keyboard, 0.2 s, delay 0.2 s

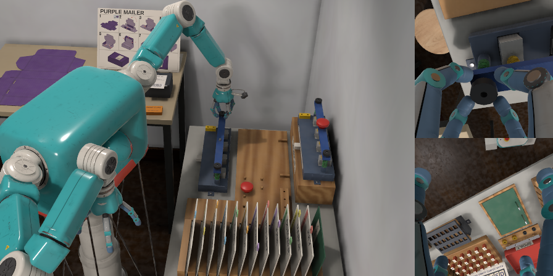R -237 986 891, 0 100 0, 98 0 20, 126, tips 0 -73 123, 72 0 123, 0 72 123, -72 0 123. L 74 1275 1775, 0 100 1, 49 1 -87, 34, tips 0 24 123, 24 0 123, 0 -24 123, -24 0 123. Base. Camera 1388, 1 62 78, 100 -1 0

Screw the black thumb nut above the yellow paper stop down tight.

L> q16 x12 thumb 0 -2 0 index -2 0 0 middle 0 1 0 ring 2 0 0
